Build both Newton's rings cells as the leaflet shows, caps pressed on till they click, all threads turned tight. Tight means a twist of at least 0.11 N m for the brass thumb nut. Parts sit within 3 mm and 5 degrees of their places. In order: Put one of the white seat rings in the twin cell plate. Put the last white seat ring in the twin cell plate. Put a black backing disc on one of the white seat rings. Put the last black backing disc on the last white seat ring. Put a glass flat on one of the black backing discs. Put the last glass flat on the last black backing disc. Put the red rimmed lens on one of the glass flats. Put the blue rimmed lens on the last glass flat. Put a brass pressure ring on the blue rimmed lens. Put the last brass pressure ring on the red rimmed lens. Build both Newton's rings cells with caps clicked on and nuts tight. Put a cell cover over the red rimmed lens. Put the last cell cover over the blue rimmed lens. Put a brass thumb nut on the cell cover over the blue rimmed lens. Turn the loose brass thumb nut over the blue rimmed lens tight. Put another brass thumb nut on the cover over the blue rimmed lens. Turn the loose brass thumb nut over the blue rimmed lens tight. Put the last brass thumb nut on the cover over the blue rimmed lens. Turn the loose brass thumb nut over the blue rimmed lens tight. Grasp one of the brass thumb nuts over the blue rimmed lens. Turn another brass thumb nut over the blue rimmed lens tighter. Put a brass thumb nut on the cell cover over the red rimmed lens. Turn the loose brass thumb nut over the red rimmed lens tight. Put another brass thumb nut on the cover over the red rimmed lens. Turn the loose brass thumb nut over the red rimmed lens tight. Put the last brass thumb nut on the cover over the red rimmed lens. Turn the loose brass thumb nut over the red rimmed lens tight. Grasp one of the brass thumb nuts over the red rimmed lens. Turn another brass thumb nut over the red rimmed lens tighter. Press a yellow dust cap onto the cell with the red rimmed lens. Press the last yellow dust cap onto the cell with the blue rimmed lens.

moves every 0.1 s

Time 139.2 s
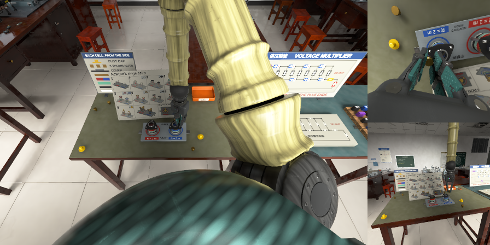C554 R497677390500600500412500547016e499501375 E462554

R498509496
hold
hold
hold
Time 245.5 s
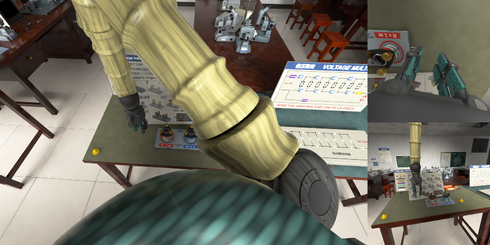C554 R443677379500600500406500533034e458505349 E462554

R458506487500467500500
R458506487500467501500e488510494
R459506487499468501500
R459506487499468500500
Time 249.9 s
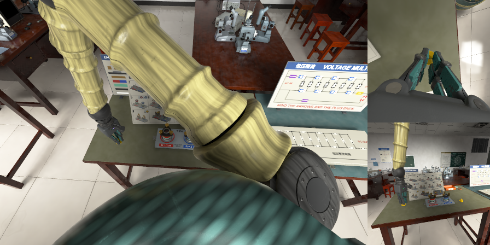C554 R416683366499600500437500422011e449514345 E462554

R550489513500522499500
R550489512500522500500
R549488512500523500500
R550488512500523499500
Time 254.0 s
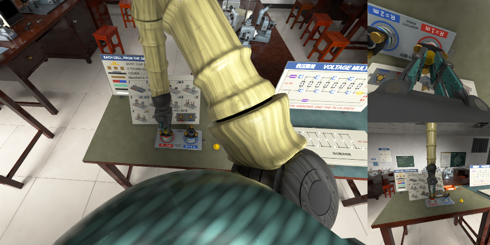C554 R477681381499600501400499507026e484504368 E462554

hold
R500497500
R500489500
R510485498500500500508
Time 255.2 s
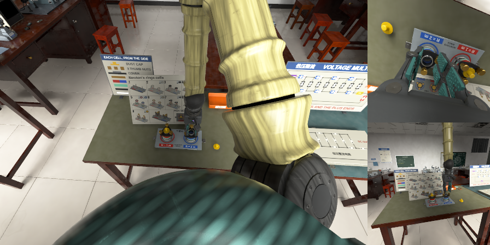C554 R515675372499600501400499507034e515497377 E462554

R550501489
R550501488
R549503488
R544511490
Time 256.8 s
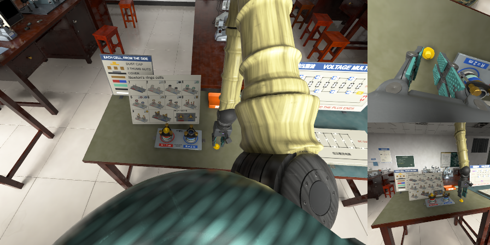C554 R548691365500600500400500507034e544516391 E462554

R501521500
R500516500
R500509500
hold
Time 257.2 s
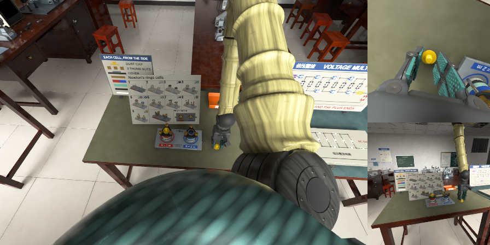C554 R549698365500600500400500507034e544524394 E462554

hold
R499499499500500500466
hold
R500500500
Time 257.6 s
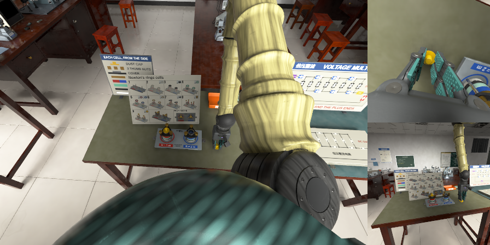C554 R548698365500600500400500507012e544524394 E462554

hold
hold
hold
R499493499
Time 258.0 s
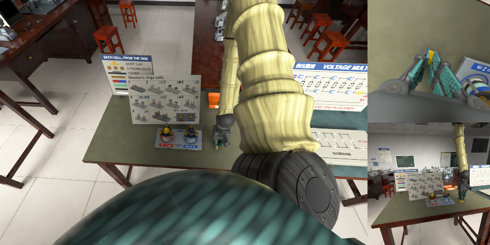C554 R549698365500600500400500507011e544524394 E462554

R499483500
R494472501
R487464504
R475465509
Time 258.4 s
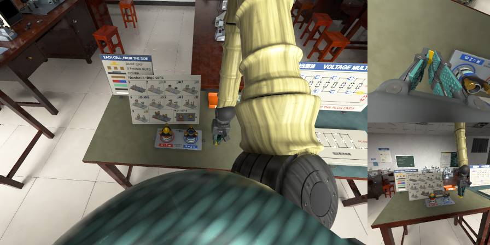C554 R544685366499600501400499507011e542512389 E462554

R465470513
R460474514
R459474515
R460474515
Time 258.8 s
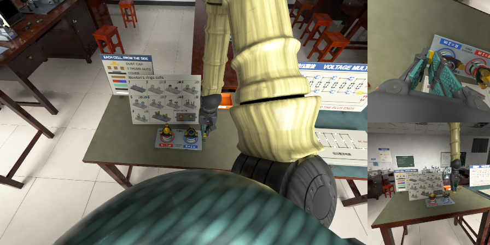C554 R527673373500600500400500507011e527497379 E462554

R460477515
R463493513
R469510511
R482518508
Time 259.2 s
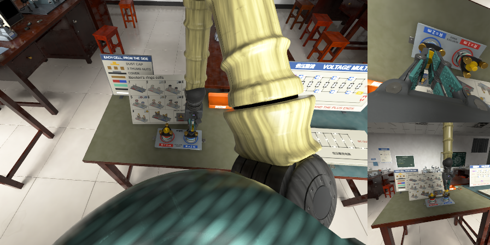C554 R512672378500600500400500507011e514493374 E462554

R493516504
R500509500
hold
hold
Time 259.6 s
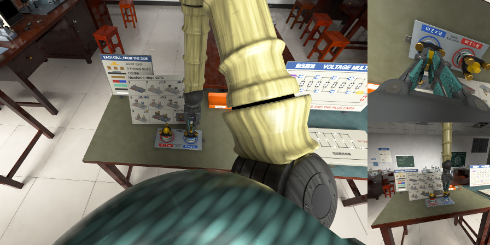C554 R512676379500600500400500507011e512498377 E462554

hold
R499504500
R500508500
R500509500
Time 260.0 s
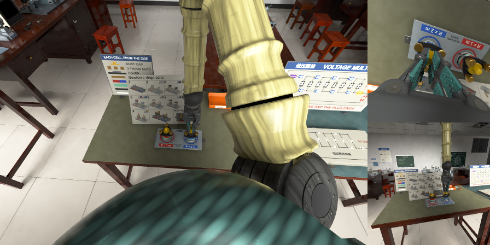C554 R512678379500600500400500507011e512500378 E462554

R500509500
R500508500
R500506500
hold
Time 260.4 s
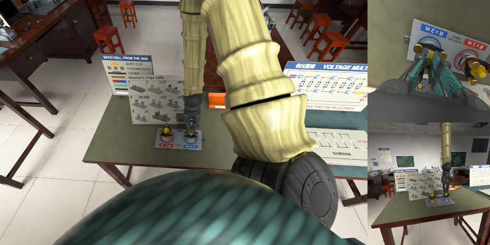C554 R512681379500600500400500507011e511503380 E462554

hold
R499505500
R500508500
R499510500
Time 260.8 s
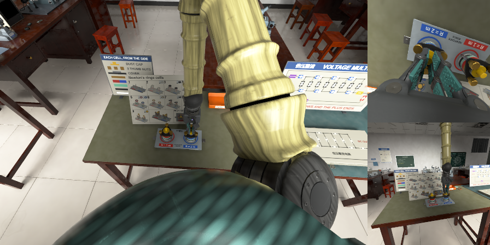C554 R512681379500600500400500507011e511503380 E462554

R499511500
R499512500
hold
R499508500
R499505500
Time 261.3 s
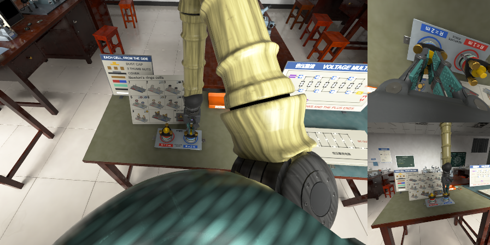C554 R512681379500600500400500507011e511503381 E462554

R499501500
R499498500
R499497500
hold
hold
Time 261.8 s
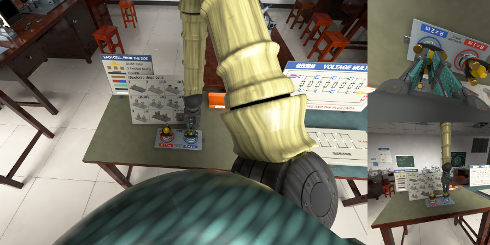C554 R512681379500600500400500507011e511503380 E462554

R499497500500500500515
hold
hold
hold
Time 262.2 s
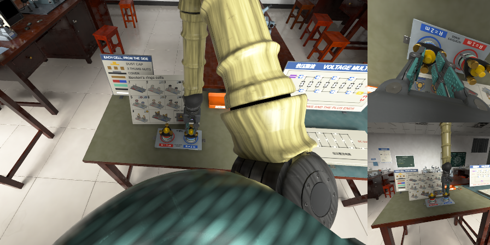C554 R512680379500600500400500507026e511502380 E462554

R499497498499500500534
R497491496
R494482491
R491473486
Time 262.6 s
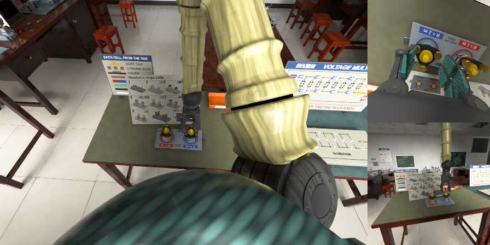C554 R510674376500600500400500507060e511498376 E462554

R489466483
R488461481
R488461481
R488464482500500500500
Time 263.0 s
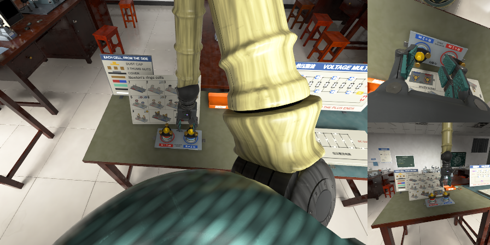C554 R505660369500600500400500507060e508482363 E462554

R490471485
R493480490
R496489495
R498496499
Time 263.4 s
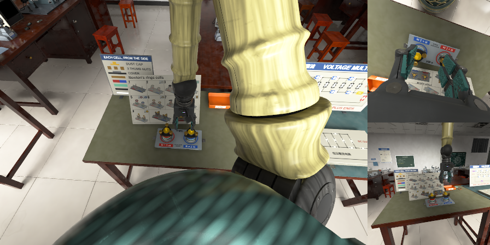C554 R502650365500600500400500507060e507473353 E462554

hold
R500500500
hold
hold
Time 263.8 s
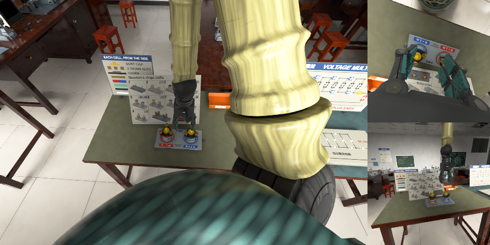C554 R502650365500600500400500507060e507473352 E462554

hold
hold
hold
hold
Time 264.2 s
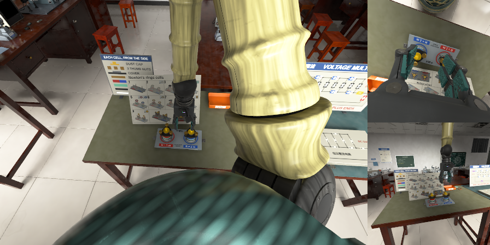C554 R502650365500600500400500507060e507473352 E462554

done
